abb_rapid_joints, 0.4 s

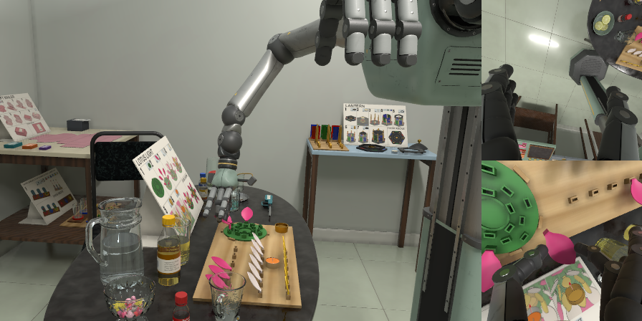R joints 72 67 -122 95 -27 5 47, 422 -358 85, 11 34 -93, 36 86 36, 37, tips 0 -29 145, 23 93 137, 0 26 146, -23 92 138. L joints 4 133 5 124 -69 40 -138, 375 413 550, 0 0 -100, 0 -100 0, 126, tips 0 76 145, 23 -74 147, 0 -74 147, -23 -74 147. Torso joints 882. Base. Camera 537 823 530, -14 -97 -22, -99 13 3
T_ROB_R: MoveAbsJ [71.8,66.6,-122.5,94.6,-26.8,4.6,47.3], vmax, fine, tool0;
T_ROB_R: g_MoveTo 36.8;
T_ROB_R: Set_thumb [0.0,-29.0,145.1];
T_ROB_R: Set_index [23.0,92.6,137.0];
T_ROB_R: Set_middle [0.0,25.5,146.4];
T_ROB_R: Set_ring [-23.0,91.8,138.0];
T_ROB_L: MoveAbsJ [3.8,133.4,5.1,123.6,-69.1,40.1,-138.1], vmax, fine, tool0;
T_ROB_L: g_MoveTo 126.1;
T_ROB_L: Set_thumb [0.0,75.7,144.9];
T_ROB_L: Set_index [23.0,-74.1,146.5];
T_ROB_L: Set_middle [0.0,-74.1,146.5];
T_ROB_L: Set_ring [-23.0,-74.1,146.5];
Set_torso [882.1];
Set_base [0.0,0.0,0.0];

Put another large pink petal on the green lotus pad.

T_ROB_R: MoveAbsJ [71.0,66.6,-123.2,88.5,-26.8,11.1,39.2], vmax, fine, tool0;
T_ROB_R: g_MoveTo 21.9;
T_ROB_R: Set_thumb [0.0,-26.5,144.7];
T_ROB_R: Set_index [23.0,92.5,137.1];
T_ROB_R: Set_middle [0.0,22.2,146.0];
T_ROB_R: Set_ring [-23.0,96.4,134.1];
Set_base [0.0,0.1,0.0];
